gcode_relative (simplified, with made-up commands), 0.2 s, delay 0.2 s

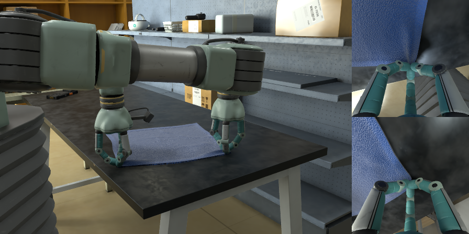R 541 -472 752, 0 0 -100, -54 -84 0, 0, tips 0 -10 142, 4 0 138, -8 4 141. L 400 -198 753, 0 0 -100, -54 -84 0, 0, tips 0 9 142, 7 -4 141, -4 -1 140. Camera -389 -540 1109, 94 22 -27, 22 -98 -2

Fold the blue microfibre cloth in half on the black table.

T1 G91 G1 X-0.8 Y0.7 Z0.2 A0.0 B0.0 C0.0 S19.1
T1 M100 (thumb) 0.0 1.4 -0.7
T1 M100 (middle) 1.1 -0.2 -1.0
T2 G91 G1 X0.2 Y-0.7 Z-0.2 A0.0 B0.0 C0.0 S19.9
T2 M100 (index) -0.6 1.1 -0.7
